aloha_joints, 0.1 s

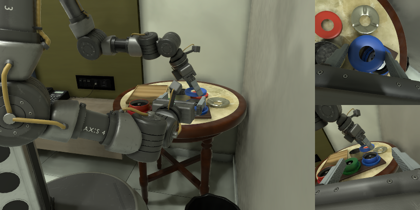R joints -18 4 2 89 -47 17 -10, 395 -105 270, 72 69 0, 69 -72 0, 110. L joints 17 6 -41 87 -4 -69 -146, 543 61 226, 49 -11 -87, -23 -97 0, 86. Torso joints 663. Base. Camera 56 -697 532, 36 85 -38, 91 -40 -4
[0.296, 0.113, -0.712, 1.518, -0.076, -1.209, -2.556, 0.78, -0.313, 0.078, 0.039, 1.557, -0.815, 0.291, -0.173, 1.00, 0.663, 0.000, 0.000, 0.000]

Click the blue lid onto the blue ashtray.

[0.292, 0.099, -0.788, 1.535, -0.050, -1.217, -2.564, 0.69, -0.314, 0.078, 0.039, 1.559, -0.815, 0.290, -0.173, 1.00, 0.663, 0.000, 0.000, -0.001]
